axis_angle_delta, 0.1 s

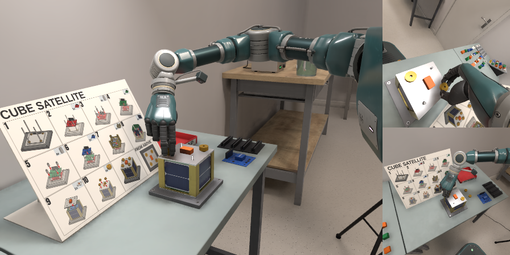R 528 -74 123, 1 0 -100, -28 96 0, 16, tips 15 33 124, 24 64 126, 6 63 125, -10 43 56, -22 42 51. Base. Camera 269 620 420, 26 -91 -31, -96 -27 -1

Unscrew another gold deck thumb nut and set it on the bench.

position: 0.1 -0.1 -0.1; rotation: -0.01 0.00 1.00 28.5; gripper: 0.1; thumb: 0.0 0.9 -0.3; index: -0.2 -1.1 -0.3; middle: 0.0 -0.5 -0.2; ring: 0.0 -0.1 0.0; little: 0.0 0.0 0.0
base: 0.0 0.0 0.0
